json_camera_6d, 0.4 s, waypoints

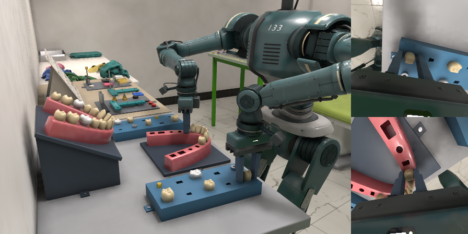R 40 38 1108, 2 94 33, 12 -33 94, 22. L 188 152 824, 1 94 33, -92 14 -36, 35. Base. Camera 469, -2 -94 -33
{"right": {"position": [0.040, 0.038, 1.108], "rotation": [-0.992, -0.022, 0.125, 0.125, -0.330, 0.936], "gripper": 0.022}, "left": {"position": [0.188, 0.152, 0.824], "rotation": [0.387, 0.301, -0.872, -0.922, 0.137, -0.362], "gripper": 0.035}, "base": [0.000, 0.000, 0.000]}

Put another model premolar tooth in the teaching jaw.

{"right": {"position": [0.040, 0.037, 1.108], "rotation": [-0.992, -0.022, 0.125, 0.125, -0.330, 0.936], "gripper": 0.037}, "left": {"position": [0.188, 0.151, 0.824], "rotation": [0.387, 0.301, -0.872, -0.922, 0.137, -0.362], "gripper": 0.017}, "base": [0.000, 0.000, 0.000]}
